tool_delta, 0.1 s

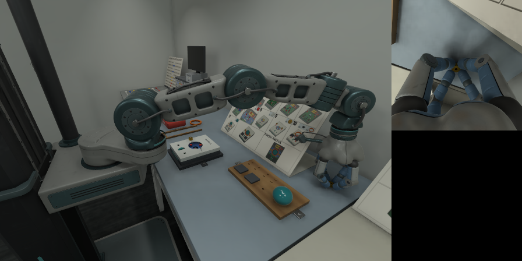R 421 402 427, 9 99 -5, 98 -8 20, 15, tips 0 -17 157, 16 0 157, 0 17 157, -18 0 157. Base. Camera 1224, -1 45 90, 100 2 0

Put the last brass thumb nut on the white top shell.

R499501493500500500485t500502500i495500498m500495498r505500498 B500500500
